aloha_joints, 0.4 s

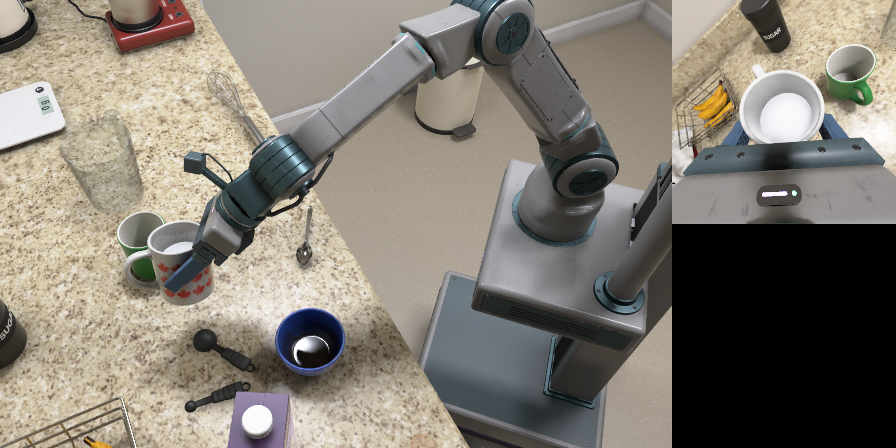R joints -24 31 29 83 135 -27 65, 596 476 159, 59 43 -69, 30 -90 -31, 82. Torso joints 454. Camera 212 889 921, 20 -58 -79, -94 -33 0
[-0.411, 0.548, 0.509, 1.453, 2.348, -0.478, 1.133, 0.74, 0.454]

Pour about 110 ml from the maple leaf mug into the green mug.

[-0.351, 0.736, 0.578, 1.142, 2.433, -0.587, 1.044, 0.65, 0.454]
